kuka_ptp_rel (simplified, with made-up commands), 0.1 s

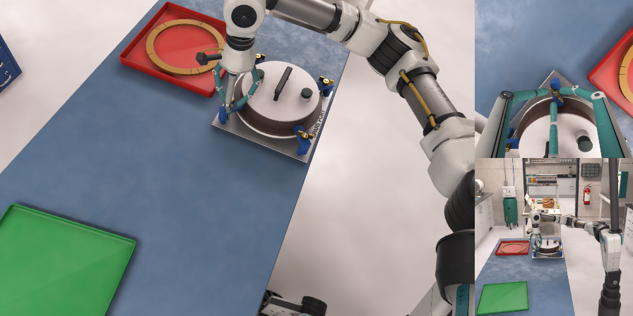R joints 82 65 -60 86 -98 106 -80, 561 -400 88, 0 0 -100, 16 -99 0, 29, tips 0 -21 200, 18 10 200, -19 10 200. Torso joints 257. Base. Camera 391 167 794, 11 -51 -85, -92 -38 10

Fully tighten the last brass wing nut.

PTP_REL {A1 -0.46, A2 0.01, A3 0.39, A4 -0.28, A5 -0.27, A6 -0.14, A7 10.12}
